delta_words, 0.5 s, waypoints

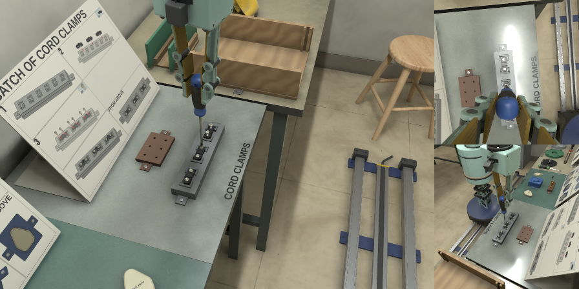R -39 513 666, 1 100 0, 86 -1 -51, 32. Camera 726, 0 71 70, 100 0 0

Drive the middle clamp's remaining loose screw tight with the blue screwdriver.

R left 2 down 5 away 2 cw 47 tipleft 1 close 32
